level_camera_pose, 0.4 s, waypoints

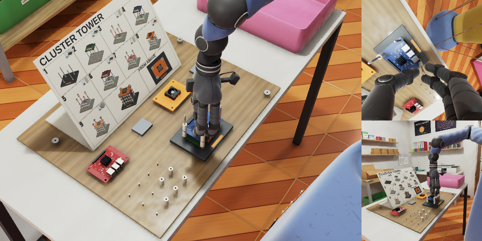R 54 974 755, -6 98 -20, 24 -18 -95, 7, tips 0 -17 176, 15 16 178, -15 10 176. Camera 1088, 0 78 62, 100 0 0
R514743439494598480524482405007t500500500i500500500m500500500

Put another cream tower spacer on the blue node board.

R508736433494598480524482405029t500491500i500509500m500515501
